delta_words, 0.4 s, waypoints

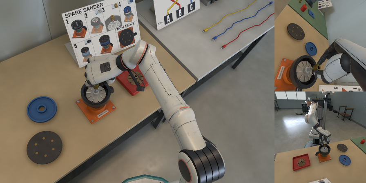R -49 877 531, -17 95 26, -95 -9 -29, 8, tips 22 45 177, 22 86 178, 10 64 89, -15 60 80, -31 59 72. Camera 1093, 13 86 50, 99 -15 0

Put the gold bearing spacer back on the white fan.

R down 19 tipaway 0 close 8t501509498i501491498m500500500r500500500l501500500
